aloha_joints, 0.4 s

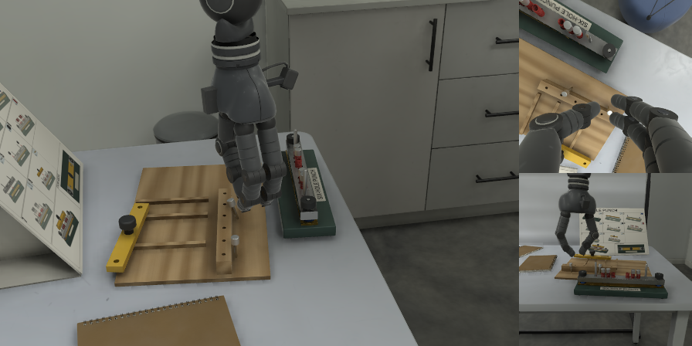R joints 109 5 -110 91 -69 22 43, 739 160 98, -6 5 -100, -68 73 7, 14, tips 0 -20 177, 15 17 178, -15 17 178. Torso joints 452. Camera 504 907 553, 25 -84 -48, -96 -26 -3
[1.901, 0.089, -1.916, 1.580, -1.208, 0.380, 0.751, 0.09, 0.000, -0.020, 0.177, 0.015, 0.017, 0.178, -0.015, 0.017, 0.178, 0.452]

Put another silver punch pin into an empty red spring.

[1.859, 0.056, -1.892, 1.538, -1.219, 0.335, 1.010, 0.10, 0.000, -0.020, 0.177, 0.015, 0.018, 0.178, -0.015, 0.017, 0.178, 0.453]
